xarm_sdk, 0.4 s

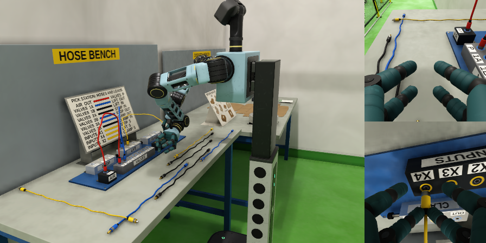R 477 -61 89, 36 -6 -93, 17 99 0, 40, tips 19 -29 131, 19 28 131, -19 10 131, -19 -9 131. L 335 260 103, 4 92 -39, 100 -4 0, 20, tips 19 18 131, 19 -18 131, -19 -18 131, -19 18 131. Base. Camera -333 1390 574, 43 -87 -25, -90 -44 -2
right.set_servo_cartesian([477.3, -60.7, 89.3, 179.9, 21.5, 170.1])
right.set_gripper_position(307)
right.move_thumb(18.6, -28.6, 130.8)
right.move_index(18.6, 28.0, 131.3)
right.move_middle(-18.6, 9.9, 131.4)
right.move_ring(-18.6, -8.6, 131.3)
left.set_servo_cartesian([334.8, 259.7, 103.2, -179.5, -67.1, 87.2])
left.set_gripper_position(152)
left.move_thumb(18.6, 18.1, 131.1)
left.move_index(18.6, -18.1, 131.2)
left.move_middle(-18.6, -17.9, 131.0)
left.move_ring(-18.6, 18.1, 131.0)
base.move(0.0, 0.0, 0.0)

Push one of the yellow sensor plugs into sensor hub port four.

right.set_servo_cartesian([476.5, -59.7, 86.7, 179.9, 21.6, 170.1])
right.set_gripper_position(304)
right.move_index(18.6, 27.3, 131.3)
right.move_middle(-18.6, -6.9, 123.5)
right.move_ring(-18.6, 7.9, 123.3)
left.set_servo_cartesian([334.8, 259.9, 103.1, -179.4, -67.1, 87.1])
left.move_thumb(18.6, 18.3, 131.1)
left.move_index(18.6, -18.0, 131.7)
left.move_middle(-18.6, -17.8, 131.1)
left.move_ring(-18.6, 19.0, 131.1)
